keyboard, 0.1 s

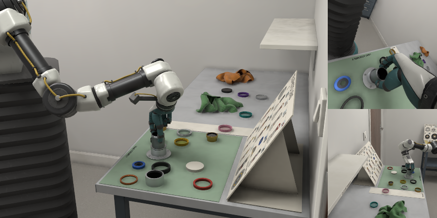R -38 532 1193, 0 100 0, -26 0 97, 39, tips 15 19 125, 24 73 125, 6 73 126, -10 40 66, -21 39 59. Base. Camera 604, -1 34 94, 100 3 0

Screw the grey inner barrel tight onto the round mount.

> e3 x16 thumb 0 2 0 index 0 -1 0 middle 0 -1 0
